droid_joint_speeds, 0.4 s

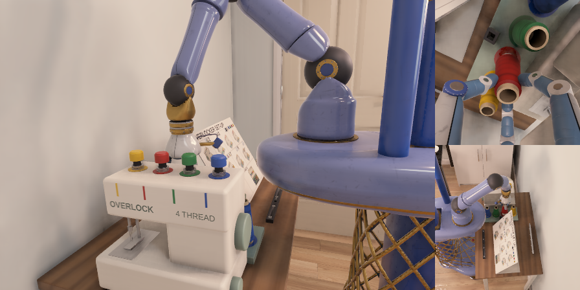R joints 5 41 35 124 -50 30 -21, 398 155 149, 0 -1 -100, 1 100 -1, 32, tips 0 -23 146, 21 13 146, -21 12 146. Torso joints 594. Base. Camera 94 744 414, 33 -92 -23, -94 -33 -4

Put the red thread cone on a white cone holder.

[-0.13, 0.13, -0.17, -0.03, -0.15, -0.13, 0.13, 0.88, 0.000, 0.000, 0.000, 0.002, -0.003, 0.000, 0.000, 0.000, 0.000, 0.000, 0.000, 0.000, 0.000]
